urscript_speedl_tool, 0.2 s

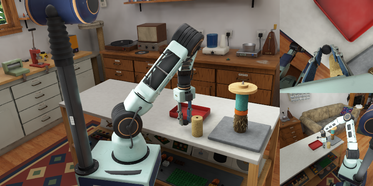R 177 668 1188, 0 100 -1, 91 1 41, 36. Base. Camera 726, -4 38 92, 100 9 0

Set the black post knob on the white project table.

speedl(in_tool([0.000, -0.003, 0.107, -0.03, 0.02, 0.27]), a=5)
rq_move(204)
set_base([0.000, 0.000, 0.00])
